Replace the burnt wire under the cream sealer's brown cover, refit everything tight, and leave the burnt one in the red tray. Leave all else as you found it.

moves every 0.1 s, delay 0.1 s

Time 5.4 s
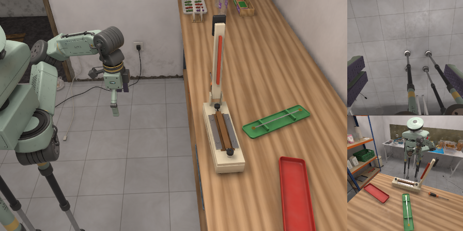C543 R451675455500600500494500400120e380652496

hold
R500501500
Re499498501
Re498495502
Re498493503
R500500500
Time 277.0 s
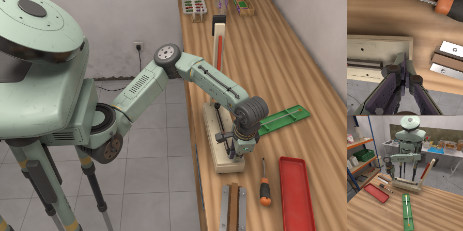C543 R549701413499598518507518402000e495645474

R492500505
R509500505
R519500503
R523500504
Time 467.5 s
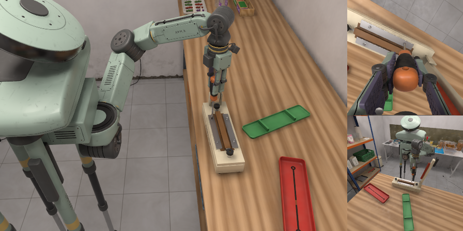C543 R535665465500600501458499591031e458642493

R500502500499503500500
hold
hold
R500498500
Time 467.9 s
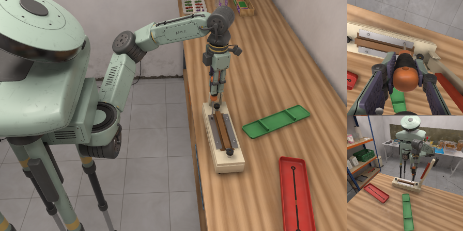C543 R535665465500600501468499595031e459643494

R500494500499496500500
R500494499499476500500e494487495
R500496498500455500500e494488495
R499499499500445500500e498495498
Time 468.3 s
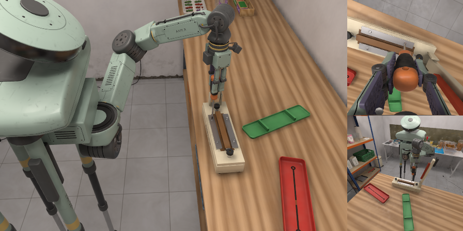C543 R535664465500600500446500584031e458640492

R500500499500444500500e500499500
R500500499500444500500e501500500
R501500499500444500500e502501500
R501500499500443500500e502499499
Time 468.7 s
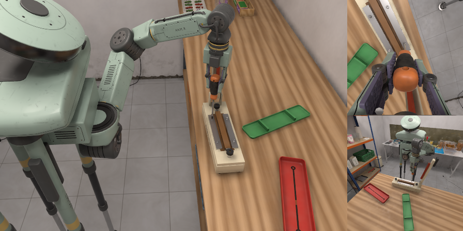C543 R535663464500600500403500526031e458640492

R501500499500443500500e501499499
R501499499500444500500e501500500
R501499500500445500500e501500500
R501500500500444500500e500500500
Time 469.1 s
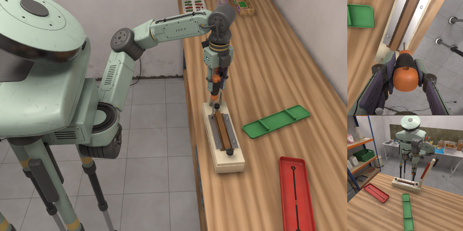C543 R536663464500600500418500443031e458639492

R501500500500443500500e500499499
R501499500500444500500e501500500
R501500501500444500500e500502501
R501500501500444499500e500501500
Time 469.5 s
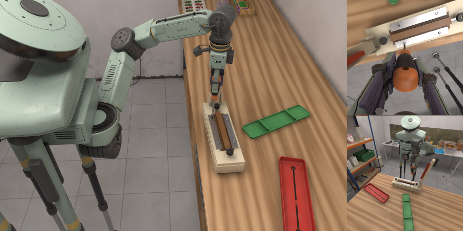C543 R536663464500600500489500401031e459639492

R501500501500444500500e499500500
R501499501500443500500e499498499
R500500501500444500500e500501501
R500500502500442500500e500502501
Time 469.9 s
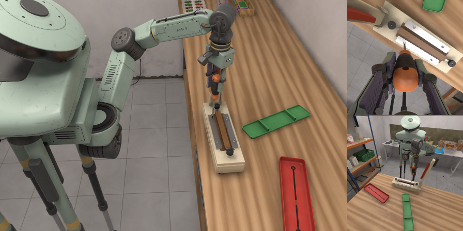C543 R536663464500600500567500426031e459639492

R500500501500444500500e499500500
R499500501500444500500e498499500
R499500501500447499500e497500501
R499504501500466499500
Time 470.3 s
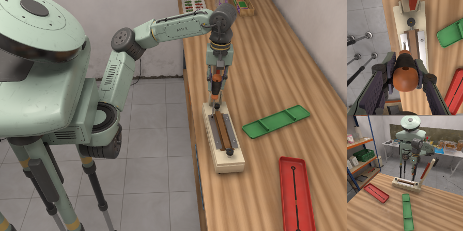C543 R536663465500600500600500502031e458639492

R500508500500492500500
R500506499500520501500e502505502
R501503499500541500500e504507502
R501502499500550500500e503504501
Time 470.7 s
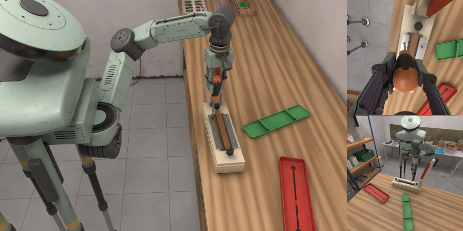C543 R536665465500600501598500518031e458640493

R501502499500553500500e503505502
R501502499500553500500e501502501
R500502499500553500500e498499500
R500502499500552500500e498502501
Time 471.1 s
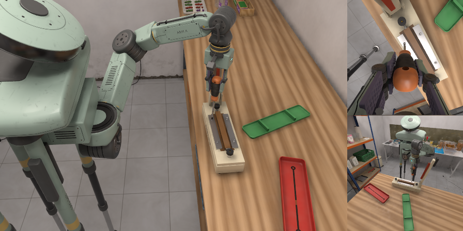C543 R536665465500600501584500445031e459642493

R500502499500553500500e500502501
R500502499500552500500e501503501
R500502499500553500500e498499500
R500502499500552500500e498500500
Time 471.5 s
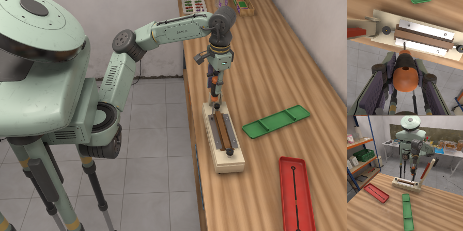C543 R536665464500600501521501402031e459642493

R500502499499554500500e498500500
R500502500499554500500e500504502
R499502500499551500500e498502502
R500502499500532499500
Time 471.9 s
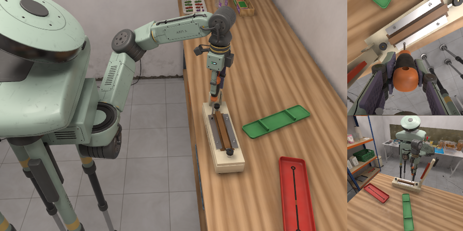C543 R536665464500600500446500416031e459641493

R500502499
hold
R501502500499503500500
hold
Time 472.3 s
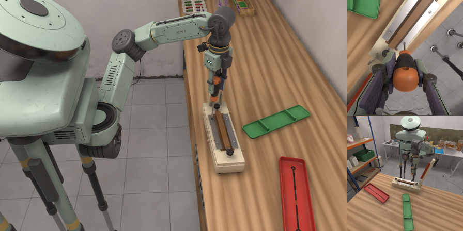C543 R535665464500600501426500432031e459642493

hold
R500502499500499499500
R500502499500497499500
R501501500499497500500
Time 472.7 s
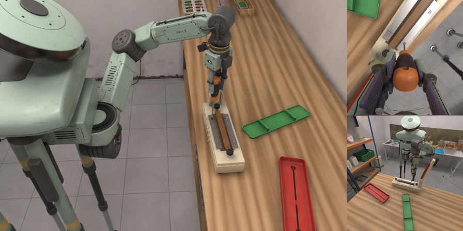C543 R535665464500600501427501432031e459641493

R501500500
R501498500
R500497499e498496498
R500496499
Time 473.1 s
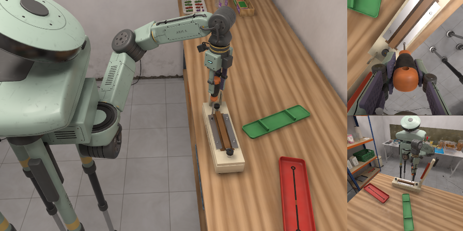C543 R536665464500600500429500430031e459641493

R500495500
R500495500
R500495500500499500500
R501494501500491500500
